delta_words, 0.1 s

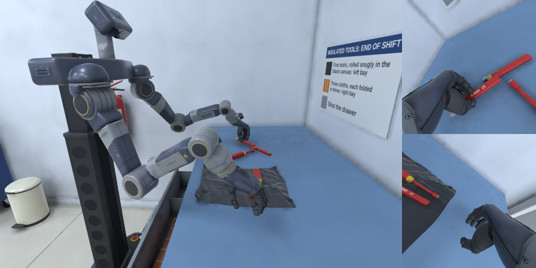R 117 390 533, 1 100 7, 99 0 -11, 36, tips 15 21 124, 21 72 125, 4 72 125, -13 72 122, -27 75 109. L 237 423 1199, 3 100 -4, -87 0 -49, 14, tips 16 -32 124, 21 -61 126, 4 -61 125, -13 -60 121, -27 -58 109. Base. Camera 1282, -1 30 95, 100 4 0

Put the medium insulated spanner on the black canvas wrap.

R right 0 open 1t500501500i500500500m500500500r500500500l500500500 L left 3 up 15 near 16 cw 2 close 14t501483494i500510497m500504499r501502499l500500500 B500500500
